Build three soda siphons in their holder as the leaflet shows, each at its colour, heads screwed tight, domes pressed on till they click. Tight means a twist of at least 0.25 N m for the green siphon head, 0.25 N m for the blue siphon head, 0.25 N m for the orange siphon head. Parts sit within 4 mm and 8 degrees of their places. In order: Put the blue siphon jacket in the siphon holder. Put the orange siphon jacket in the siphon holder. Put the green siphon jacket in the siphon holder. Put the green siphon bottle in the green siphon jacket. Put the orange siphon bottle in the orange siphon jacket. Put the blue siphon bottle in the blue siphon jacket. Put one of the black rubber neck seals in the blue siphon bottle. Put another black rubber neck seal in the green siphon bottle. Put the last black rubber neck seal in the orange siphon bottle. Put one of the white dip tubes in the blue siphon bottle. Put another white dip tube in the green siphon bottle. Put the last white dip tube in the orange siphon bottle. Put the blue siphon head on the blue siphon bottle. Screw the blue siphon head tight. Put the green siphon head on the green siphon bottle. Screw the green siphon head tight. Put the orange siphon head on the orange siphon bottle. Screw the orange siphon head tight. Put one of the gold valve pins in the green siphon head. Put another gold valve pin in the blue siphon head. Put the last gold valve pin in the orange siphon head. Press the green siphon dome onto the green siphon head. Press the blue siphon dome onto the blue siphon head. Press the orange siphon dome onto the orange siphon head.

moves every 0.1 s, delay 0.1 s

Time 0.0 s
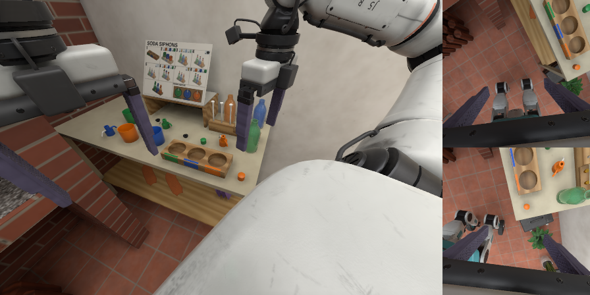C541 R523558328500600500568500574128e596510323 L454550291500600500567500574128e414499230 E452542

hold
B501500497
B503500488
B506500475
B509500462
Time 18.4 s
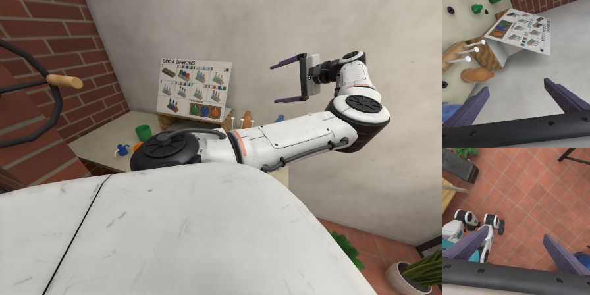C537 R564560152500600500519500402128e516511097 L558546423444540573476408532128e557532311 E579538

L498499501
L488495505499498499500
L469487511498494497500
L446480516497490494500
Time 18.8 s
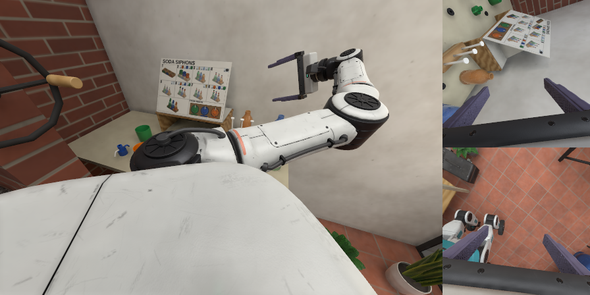C537 R564560152500600500519500402128e516511097 L552544426441542569473409532128e556530314 E579538

L424478518495486491500
L405480515493484489500
L390489509490482486500
L382503499488481483500
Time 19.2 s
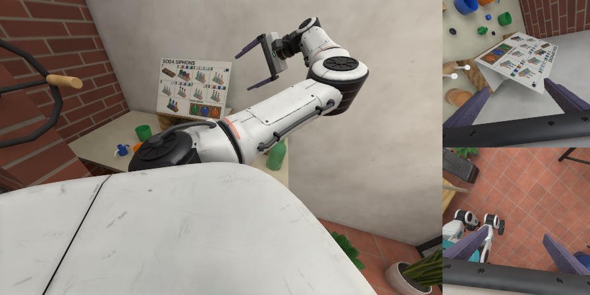C537 R564560152500600500519500402128e516511097 L511536432436559549450420533128e547515327 E579538

L380521487487481480500e457468538
L387538474485482478500e452474536
L400553463484484477500
L419564454485485476500
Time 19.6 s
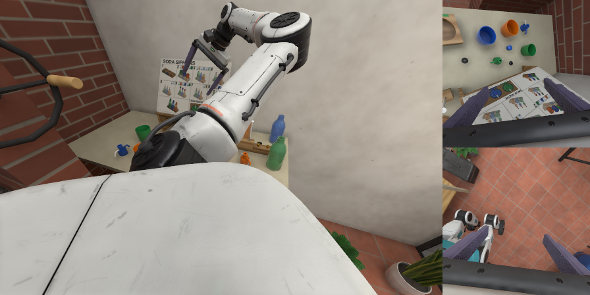C537 R564560152500600500519500402128e516511097 L467548424448583519422445531128e531505339 E579538

L439568449486487477500
L458567449487490478500
L475561453488492481500
L487550459490494484500
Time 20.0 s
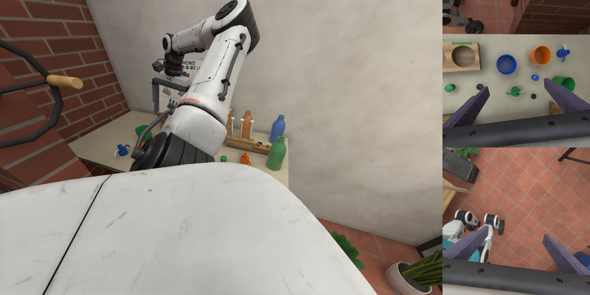C537 R564560152500600500519500402128e516511097 L442582399484598490403486522128e504500353 E579538

L495536469493496488500
L498521480496497493500
L500508491
L500502498
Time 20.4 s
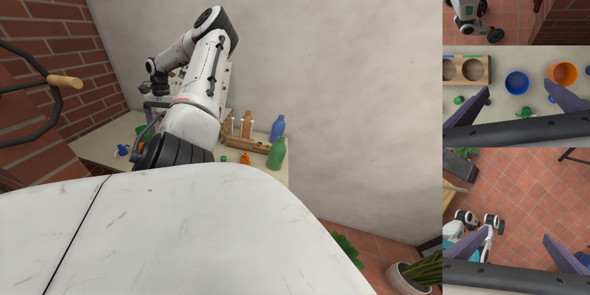C537 R564560152500600500519500402128e516511097 L440592390497598483402500518128e497502355 E579538

hold
hold
L500508501500500500484
L500517501
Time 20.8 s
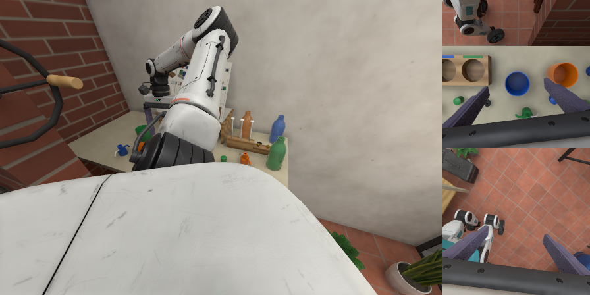C537 R564560152500600500519500402128e516511097 L440593390497598483402500518128e497502355 E579538

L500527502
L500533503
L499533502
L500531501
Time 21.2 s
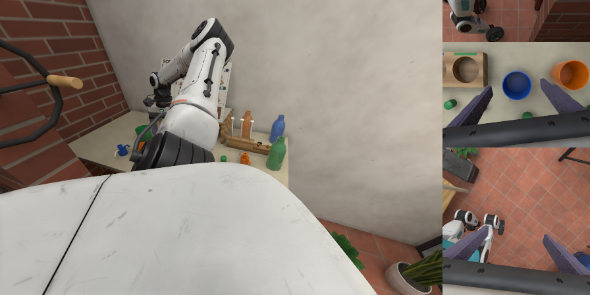C537 R564560152500600500519500402128e516511097 L440605391497598483402500518112e495506358 E579538

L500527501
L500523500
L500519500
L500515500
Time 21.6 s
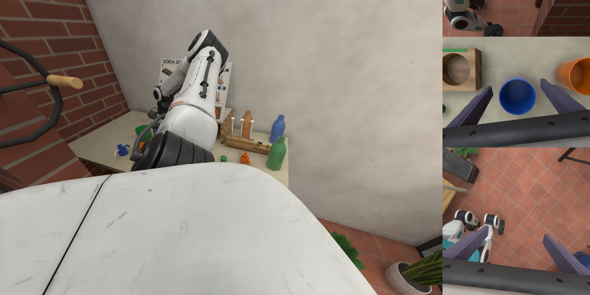C537 R564560152500600500519500402128e516511097 L440617391497598483402500518112e492512360 E579538

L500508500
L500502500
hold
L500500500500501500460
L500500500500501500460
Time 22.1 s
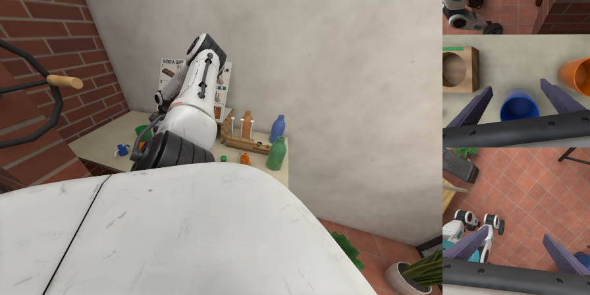C537 R564560152500600500519500402128e516511097 L440620391497598483402500518112e491513361 E579538

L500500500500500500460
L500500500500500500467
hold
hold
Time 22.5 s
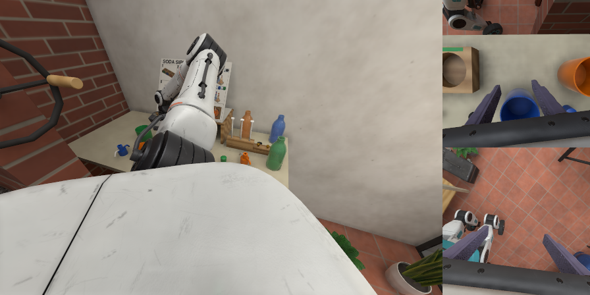C537 R564560152500600500519500402128e516511097 L440620391496598483402500519072e491513361 E579538

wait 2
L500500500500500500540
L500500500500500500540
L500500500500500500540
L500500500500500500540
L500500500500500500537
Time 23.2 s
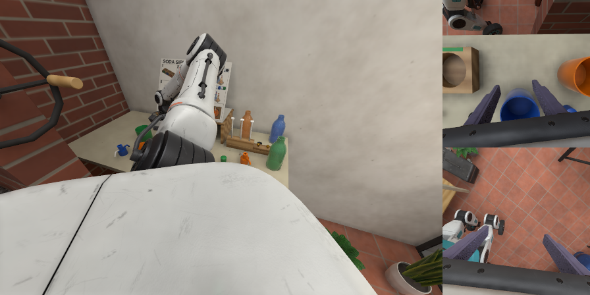C537 R564560152500600500519500402128e516511097 L440620391496598483402500519096e491513361 E579538

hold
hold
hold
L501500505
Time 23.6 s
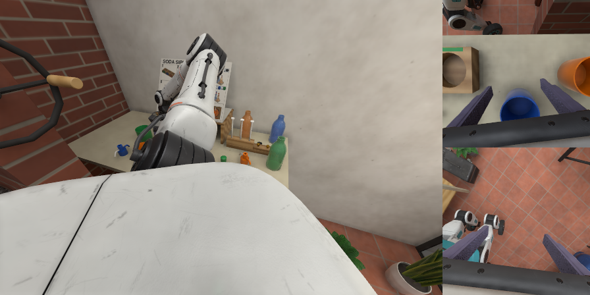C537 R564560152500600500519500402128e516511097 L440620391496598483402500519111e491513361 E579538

L502500512
L503500517
L504500520
L503500521
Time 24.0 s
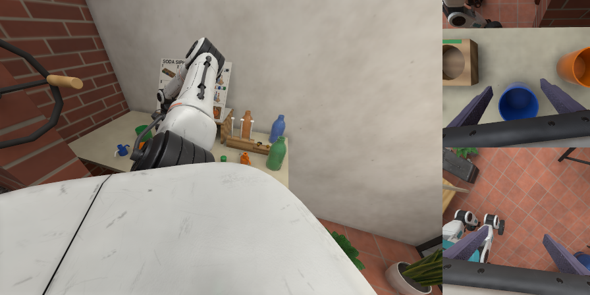C537 R564560152500600500519500402128e516511097 L441620397496598483402500519111e489515362 E579538

L503500518
L503500512
L501500505
hold
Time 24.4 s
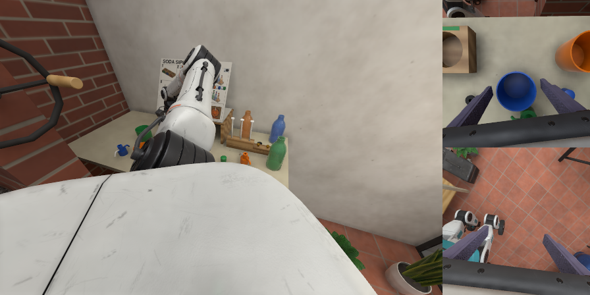C537 R564560152500600500519500402128e516511097 L442620403496598483402500519111e487519363 E579538

hold
L500500500500500500460
L500500500500500500460
L500500500500500500460
L500500500500500500461
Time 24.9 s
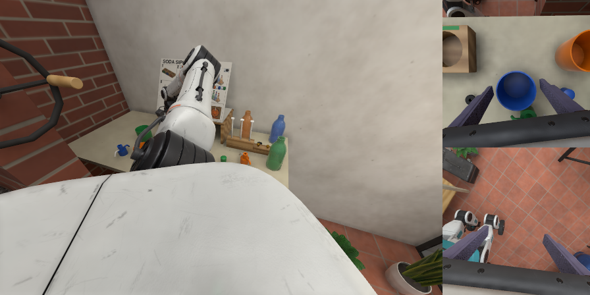C537 R564560152500600500519500402128e516511097 L442620403496598483402500519097e487519363 E579538

hold
hold
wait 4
L500489500
L502477498
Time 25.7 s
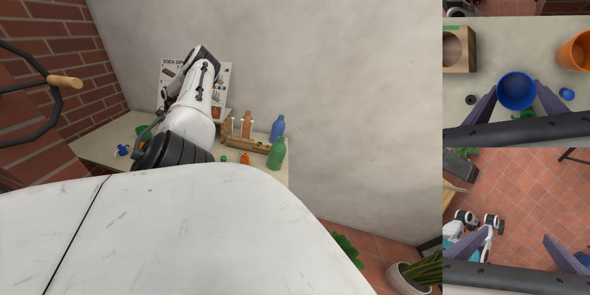C537 R564560152500600500519500402128e516511097 L442619403497598483402500519081e487519363 E579538

L510468493
L519466486
L532474476
L543486467
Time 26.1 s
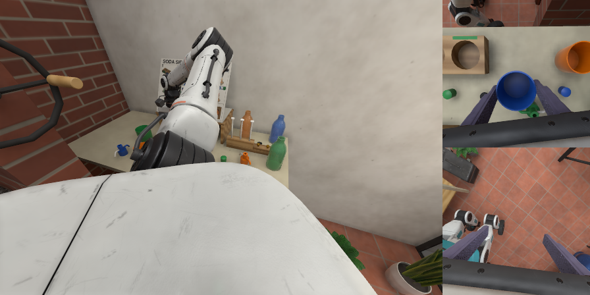C537 R564560152500600500519500402128e516511097 L451605397496599484402500519081e499507357 E579538

L548494463
L549497462
L549498462499499499500
L549497463
